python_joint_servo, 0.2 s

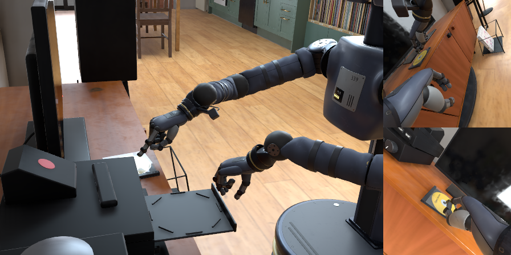R joints 67 15 -64 76 25 -63 48, 722 -15 687, 30 6 -95, 93 18 31, 0, tips 33 78 95, 28 107 124, 5 40 64, -10 38 59, -22 37 55. L joints 67 53 -76 106 73 -46 4, 550 147 627, 7 -8 -99, -67 74 -10, 23, tips 15 -28 124, 23 -66 125, 6 -66 125, -10 -40 66, -21 -39 59. Torso joints 395. Camera 948 1064 1246, -27 -88 -40, -96 28 3
right.servo_j([1.177, 0.258, -1.111, 1.333, 0.431, -1.097, 0.835])
right.gripper.move(0.000)
right.move_thumb(0.033, 0.078, 0.095)
right.move_index(0.028, 0.107, 0.124)
right.move_middle(0.005, 0.040, 0.064)
right.move_ring(-0.010, 0.038, 0.059)
right.move_little(-0.022, 0.037, 0.055)
left.servo_j([1.175, 0.931, -1.326, 1.849, 1.278, -0.811, 0.076])
left.gripper.move(0.023)
left.move_thumb(0.015, -0.028, 0.124)
left.move_index(0.023, -0.066, 0.125)
left.move_middle(0.006, -0.066, 0.125)
left.move_ring(-0.010, -0.040, 0.066)
left.move_little(-0.021, -0.039, 0.059)
torso.move(0.395)

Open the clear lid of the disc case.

right.servo_j([1.172, 0.257, -1.112, 1.331, 0.427, -1.092, 0.837])
right.move_index(0.029, 0.111, 0.122)
right.move_little(-0.022, 0.038, 0.055)
left.servo_j([1.175, 0.932, -1.326, 1.850, 1.276, -0.811, 0.078])
